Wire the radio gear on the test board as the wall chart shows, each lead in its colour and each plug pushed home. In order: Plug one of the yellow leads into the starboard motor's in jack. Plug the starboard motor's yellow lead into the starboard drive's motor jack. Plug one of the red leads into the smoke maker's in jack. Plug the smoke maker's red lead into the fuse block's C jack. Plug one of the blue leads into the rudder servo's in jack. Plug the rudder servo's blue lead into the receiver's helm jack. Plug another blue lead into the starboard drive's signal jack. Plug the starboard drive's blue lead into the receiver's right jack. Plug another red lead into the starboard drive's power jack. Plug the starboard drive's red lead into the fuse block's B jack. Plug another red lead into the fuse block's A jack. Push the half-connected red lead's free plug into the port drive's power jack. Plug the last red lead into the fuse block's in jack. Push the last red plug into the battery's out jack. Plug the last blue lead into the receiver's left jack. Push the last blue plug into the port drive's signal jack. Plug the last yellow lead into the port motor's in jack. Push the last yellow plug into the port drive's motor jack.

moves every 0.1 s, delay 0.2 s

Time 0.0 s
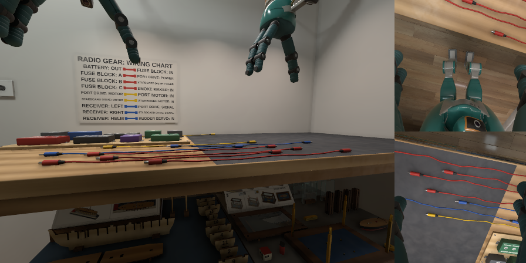C503 R543472330500600500410500457126t500425646i512574647m488574647e604429288 L451473301501600500590499543126t500575645i512426647m488426647e398427250 E475504

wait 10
R500496500 L500496500e498505504
R500488499e502495502 L501488499501500500500e497510510
R500480499501500500500e503489503 L501480499e498509513
R501478500e502481499 L500477500e500503511
R501480500e500476496 L500480501e502500509
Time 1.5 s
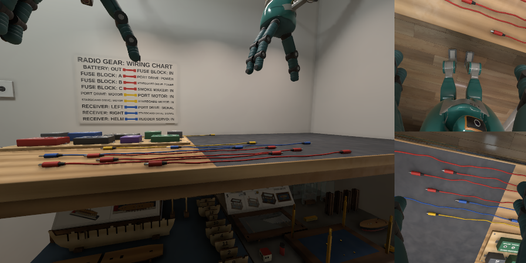C503 R543470329500600501410500457126t500425646i512574647m488574647e604428288 L451471300501600500590499543126t500575645i512426647m488426647e397430252 E475505

R500488500e499479497 L499488501e502503508
R499497501499500500500e499490500 L499498501499500500500e501510508
Le501510506
R500501501 L500502501
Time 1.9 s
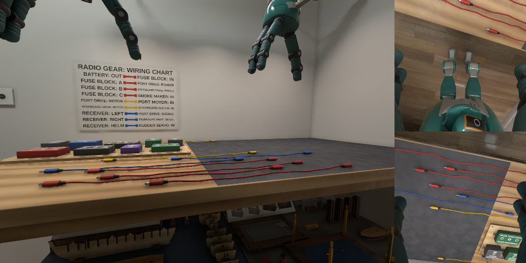C505 R549469331500600501410500456126t500425646i512574647m488574647e610427289 L457470301501600501590499544126t500575645i512426647m488426647e404438257 E475504

hold
hold
E502501
E519506
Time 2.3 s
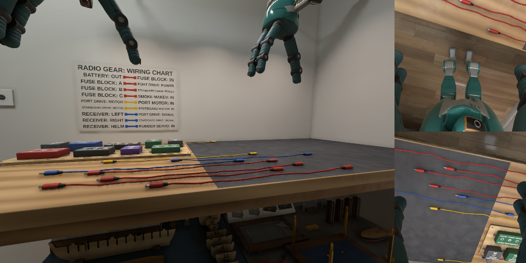C505 R549470331500600500410500456126t500425646i512574647m488574647e609428289 L457472301501600500590499544126t500575645i512426647m488426647e404442258 E475504

E548515
E576524
E588528
E578525
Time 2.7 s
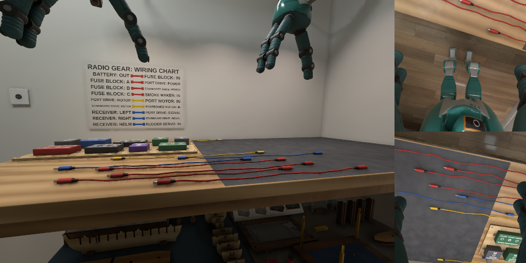C506 R553470329500600500408500460126t500425646i512574647m488574647e612428285 L460471303501600500592499540126t500575645i512426647m488426647e405442262 E479506

E550516
hold
hold
hold
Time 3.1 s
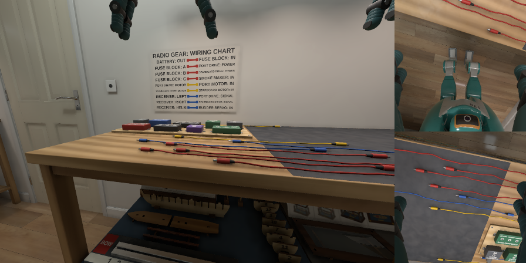C511 R582468304500600501400500494126t500425646i512574647m488574647e622426242 L486469312501600499600499506126t500575645i512426647m488426647e420440293 E498512

hold
hold
hold
L491503513505505496500t500495500i500505500m500505500e482497494
L482507526509510493500t500488500i500512500m500512500e467494488
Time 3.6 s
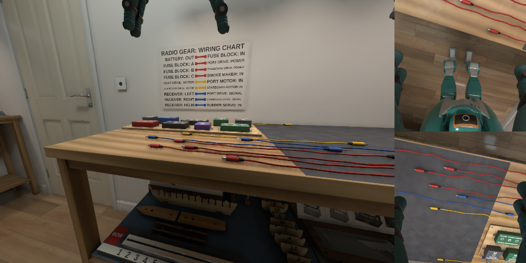C512 R584468301500600501400500500126t500425646i512574647m488574647e621425237 L489469315501600499600499500126t500575645i512426647m488426647e422439299 E500513

L477508530510512492500t500488500i500512500m500512500e464501488
L478508530511513492500t500490500i500511500m500511500e466509490
L479509530511512492500t500493500i500511500m500511500e466515490
L479509531510512491500t500495500i500511500m500511500
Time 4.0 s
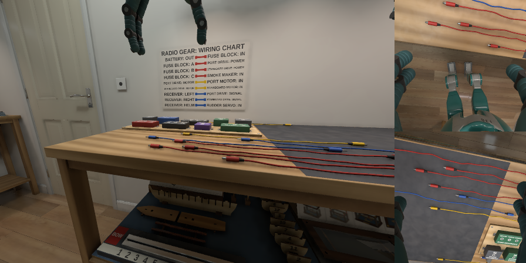C512 R584468301500600501400500500126t500425646i512574647m488574647e621425237 L483471324510599510599492487111t500565646i512437647m488437647e412439295 E500513

L478509531510512491500t500495500i500511500m500511500
L478508531511512491500t500494500i500511500m500511500e473523491
L478509530511512492500t500492500i500511500m500511500
L478509531511512492500t500492500i500511500m500511500
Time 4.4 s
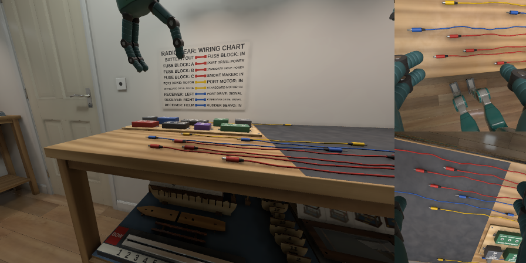C512 R584468301500600501400500500126t500425646i512574647m488574647e621425237 L473476340527593523592482465089t500557646i512451647m488451647e398446291 E500513

L478508532511512492500t500491500i500512500m500512500
L480509529510511492500t500491500i500512500m500512500
L488506517507506495500t500491500i500512500m500512500
L496502505503502498500t500491500i500513500m500513500
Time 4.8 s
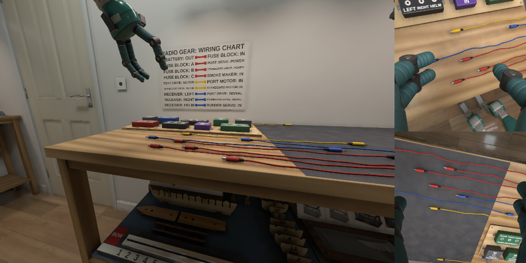C512 R584468301500600501400500500126t500425646i512574647m488574647e621425237 L464479352541586531583479448069t500548646i512462647m488462647e389455287 E500513

L500499500t500489500i500506500m500506500
Lt500488500i500506500m500506500
Lt500487500
Lt500498499i500503499m500503499
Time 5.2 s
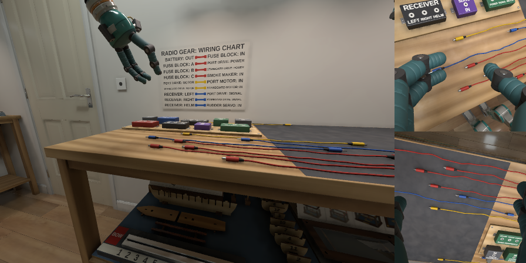C512 R584468301500600501400500500126t500425646i512574647m488574647e621425237 L461480356547582533578479441042t500535646i512476647m488476647e386459286 E500513

Lt500492497i500508498m500508498
R500500500500501501500 Lt500495500i500501500m500501500
R500499499501502502500 Lt500491498i500504499m500504499
R500499498502504503500 Lt500488497i500508498m500508498
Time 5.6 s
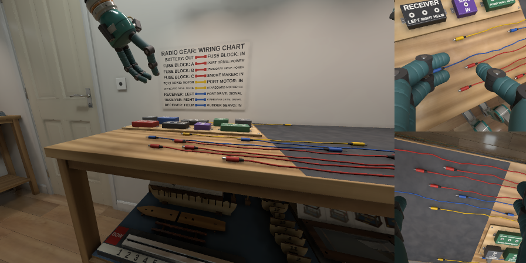C512 R584468301500600501400500500126t500425646i512574647m488574647e621425237 L461480356547582533578479442027t500526645i512481646m488481646e386459286 E500513

R499499498502505504500 Lt500500501i500498501m500498501
R498499498502506506500e506507495 Lt500503502i500496501m500496501
R497499498502507507500
R495498497502508508500
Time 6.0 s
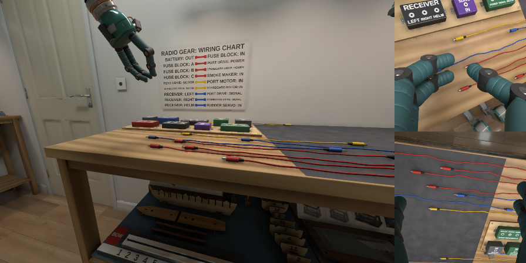C512 R584467300496600503400496505126t500425646i512574647m488574647e623428236 L461480356547582533578479442014t500517643i512485645m488485645e386459286 E500513

R494499497501508509500e511516498
R492499498501508510500e510516498 Li500499500m500499500
R488499499501509511500e510519501
R485499498500508512500e510523505
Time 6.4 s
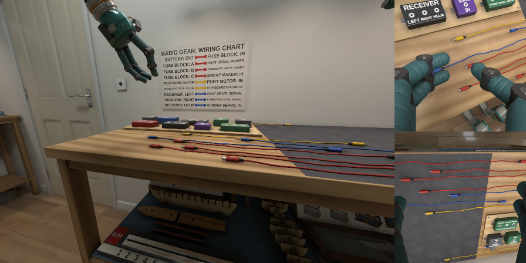C512 R582467299482598507403481518126t500425646i512574647m488574647e627434234 L461480356547582533578479442025t500522646i512480647m488480647e386459286 E500513

R482498498499507513500e510523506
R478497498499507514500e508525511
R475496498498506513500e506525517
R473496499496505512500e503523521
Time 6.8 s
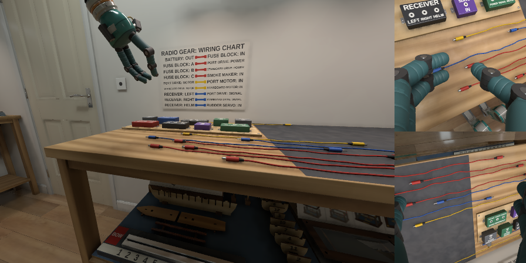C512 R574466298465593511412464530126t500425646i512574647m488574647e632443236 L461480356547582533578479442025t500522646i512479647m488479647e386459286 E500513

R473497502494506512500e500524526
R476500508491509510500e497524531
R480505517487513507500e492519536
R482511525484516504500e488519539
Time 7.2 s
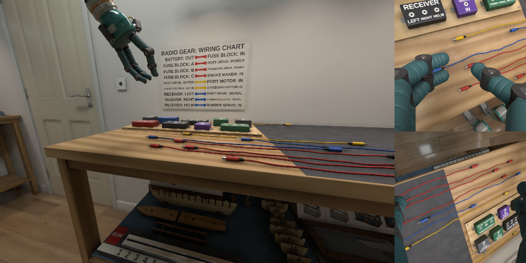C512 R563464299450586508423451541126t500425646i512574647m488574647e633454245 L461480356547582533578479442026t500522646i512479647m488479647e386459286 E500513

R480515530482518501500
R476516530482519497500
R473516527483518493500
R470515524485518490500e471497539 L500500500
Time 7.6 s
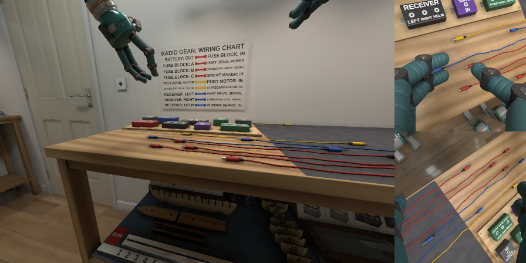C512 R555468308446584501437459566126t500425646i512574647m488574647e628462262 L461480356547582533578479442026t500522646i512479647m488479647e386458286 E500513

R469514522488517488500e469491535
R469512519490517487500e467488532
R470510515493516486500e467487528
R472508513496515485500e467484524
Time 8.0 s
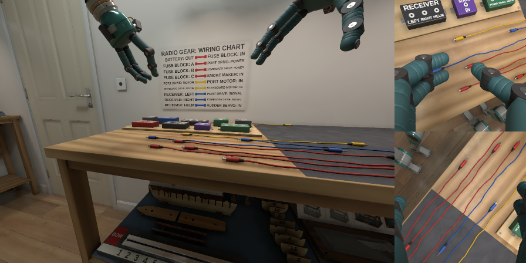C512 R541476320460591492457489589126t500425646i512574647m488574647e615461280 L461481356547582533578479442026t500522646i512479647m488479647e386459286 E500513

R475507511498515485500e468483520
R479504510500514486500e470484516 L500498500500500500500
R482503508501513487500e472485513
R484502507503511489500e475485510
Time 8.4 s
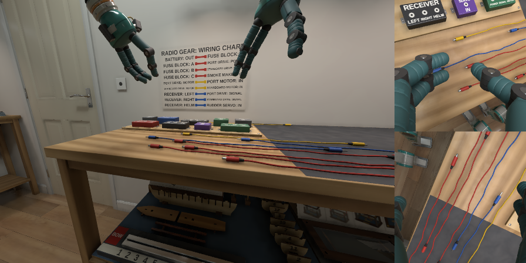C512 R531480325477597492475502597126t500425646i512574647m488574647e600455292 L461481356547582533578479442026t500522646i512479647m488479647e386459286 E500513

R488501506503509490500e480487507
R491499504503508492500e483489504
R493499503503506494500e488490502
R496500502502504496500e491494502
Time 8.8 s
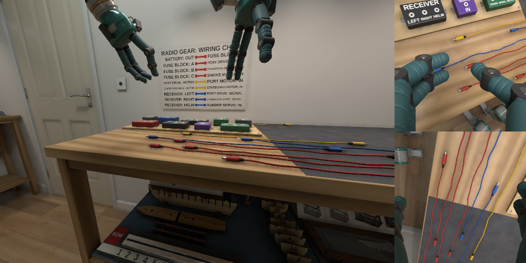C512 R524480329495600497494502600126t500425646i512574647m488574647e589448296 L461480356547582533578479442026t500522646i512479647m488479647e387458286 E500513

R498500501
L500501500
R500499500
hold
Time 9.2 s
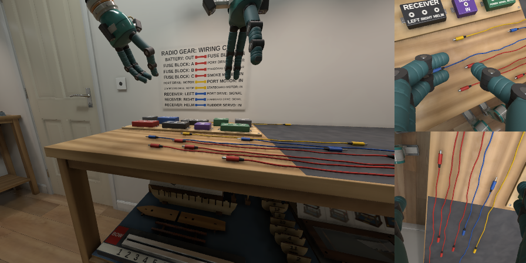C512 R523481330500600500500500600126t500425646i512574647m488574647e585445297 L461480356547582533578479442026t500522646i512479647m488479647e387458286 E500513

hold
Rt500507500i500493500m500493500 L500500500
Rt500512500i500488500m500488500e501495498
Rt500511500i500489500m500489500
R500499500t500509499i500490499m500490499
R500501500500500500500t500507500i500489500m500489500
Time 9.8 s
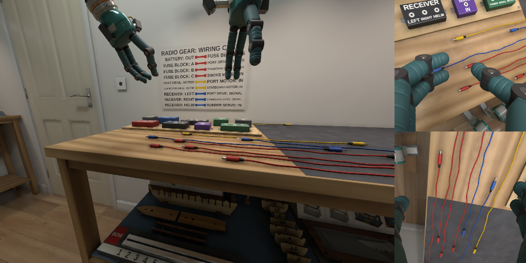C512 R523480330500600500500500600118t500432646i512567647m488567647e585445297 L461480356547582533578479442026t500522646i512479647m488479647e386458286 E500513

Rt500506500i500489500m500489500
Rt500506500i500488500m500488500
Rt500507500i500489498m500489498
Rt500507500i500489493m500489493 B504499495
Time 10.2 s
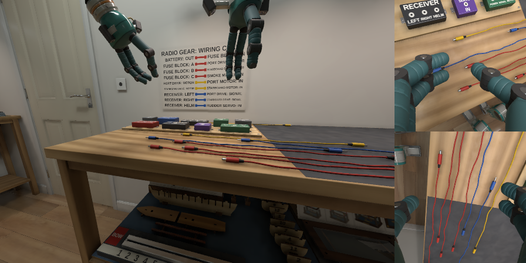C512 R523481330500600500500500600095t500442646i512554647m488554647e585445297 L461481356547582533578479442026t500522646i512479647m488479647e386459286 E500513

Rt500508500i500488487m500488487 B516495483
Rt500508498i500488486m500488486 B530490469
Rt500509494i500489490m500489490 B537487461
Rt500509491i500489496m500489496 B533488464
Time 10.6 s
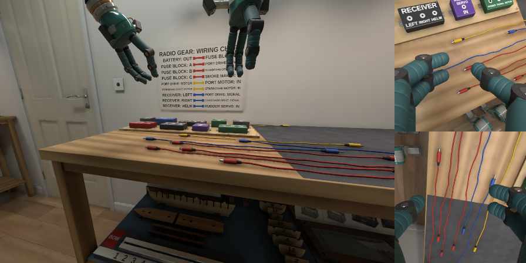C512 R527480328500600501501499600071t500450646i512538640m488538640e590445295 L466480355548581533578479441026t500522646i512479647m488479647e391459286 E500513

Rt500510488i500490499m500490499 B520493478
Rt500511489i500488500m500488500 B510497489
Rt500510493i500492500m500492500 B515497484
Rt500508496 B528495470
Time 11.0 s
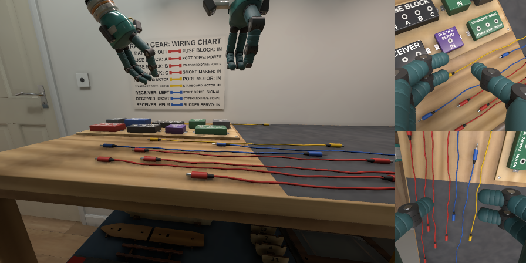C513 R530479327500600499500501600049t500460639i512527631m488527631e592442293 L468479353547582533578478442026t500522646i512479647m488479647e394456282 E500513

Rt500506499i500496500m500496500 B537492461
Rt500505500 B534492465
Rt500507500 B521495478
Rt500506500
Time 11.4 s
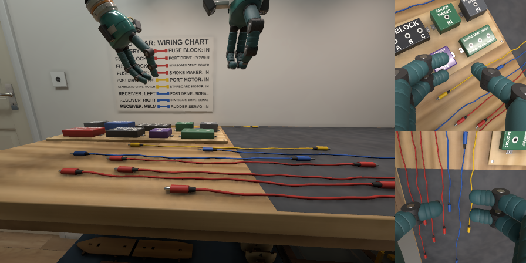C512 R529477336500600500501500600027t500473629i512517631m488517631e591441302 L468477363547582533578479441026t500522646i512479647m488479647e392455293 E500513

Rt500506500
Rt500505500
Rt500501499i500499499m500499499
Rt500502498i500497498m500497498
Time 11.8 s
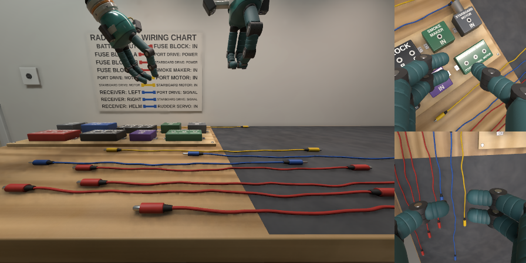C513 R526481327500600500499500600018t500480630i512515631m488515631e589445295 L465481354547582533579479442026t500522646i512479647m488479647e390459283 E500513

Rt500500499i500499499m500499499
Rt500503499i500498499m500498499
Rt500504499i500498499m500498499
Rt500501501i500501501m500501501
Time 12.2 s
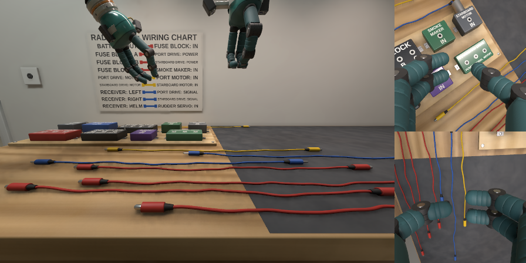C513 R527481328500600500499500600014t500483629i512513630m488513630e589445295 L465481354547582533578479442026t500522646i512479647m488479647e390459283 E500513

Ri500502501m500502501
R500512500e503501499 L501504500
R501533500t500500501e508504498 L502511501
R501548500 L502513501
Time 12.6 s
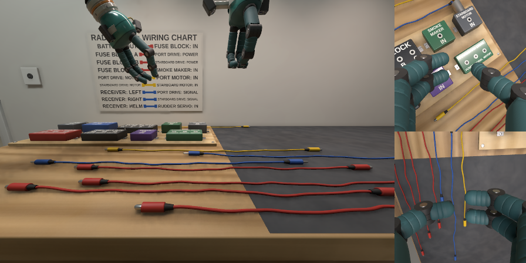C513 R527481328500600500499500600011t500485628i512513630m488513630e589445295 L465481354547582533578479442026t500522646i512479647m488479647e390459284 E500513

R501552500 L501507501
R501553499
R501552499
R501540500
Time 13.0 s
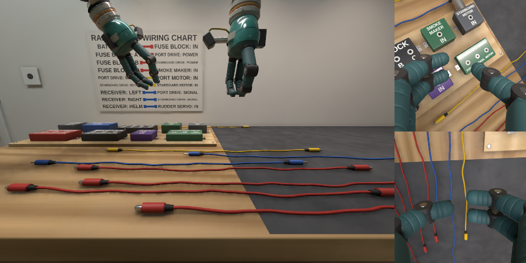C513 R526500330500600500500500600013t500485630i512514630m488514630e591452297 L465486357547582533578479441026t500522646i512479647m488479647e389461286 E500513

R500518500
hold
hold
R500500500
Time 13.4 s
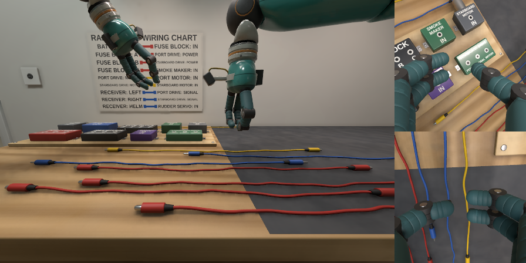C513 R526516330500600500501500600013t500485630i512514630m488514630e592460297 L465486357547582533578479441026t500522646i512479647m488479647e389461286 E500513

R500507502500502500500e500499500
R498519503500505500500
R497525504500506500500 L500500500
R498526504500505500500
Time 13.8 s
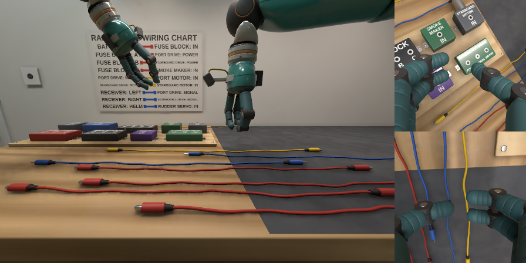C513 R526517330500600500501500600013t500485630i512514630m488514630e592460297 L465486357547582533578479441026t500522646i512479647m488479647e389461286 E500513

R498522502500504501500
R499517501
R500513501
R500509500
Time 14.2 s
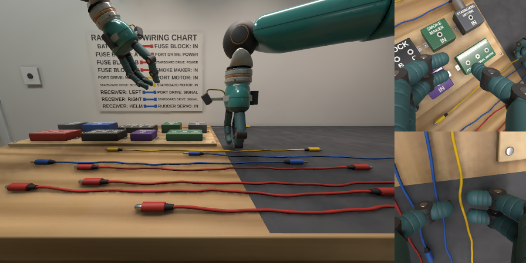C513 R526528330500600500509500600013t500485630i512514630m488514630e592465297 L466485355547582533578479442026t500522646i512479647m488479647e390461284 E500513

R499505499
R499503500
hold
hold
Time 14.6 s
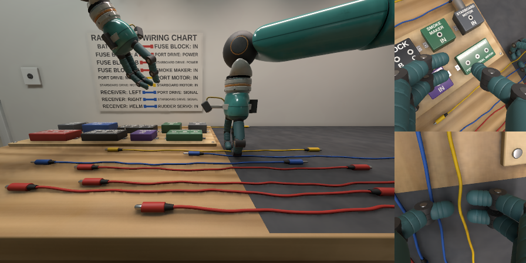C513 R526531330500600500509500600012t500485629i512514630m488514630e592467298 L466485355547582533578479442026t500522646i512479647m488479647e390461284 E500513

Rt500499501
R500502500t500504501i500496501m500496501
hold
Rt500505500i500495500m500495500
Rt500504500i500495500m500495500
R500502499t500504500i500495500m500495500
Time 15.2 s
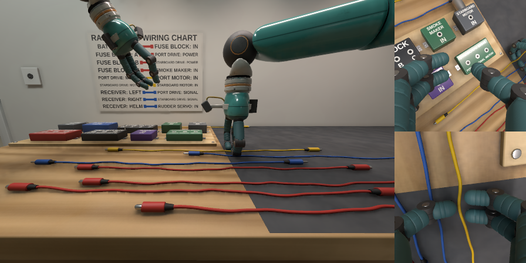C513 R526531330500600500509500600007t500488630i512512631m488512631e592467298 L466485355547582533578479442026t500522646i512479647m488479647e390461284 E500513

Ri500495500m500495500
Rt500504500i500495500m500495500
Rt500504500i500495500m500495500
Rt500504500i500495500m500495500
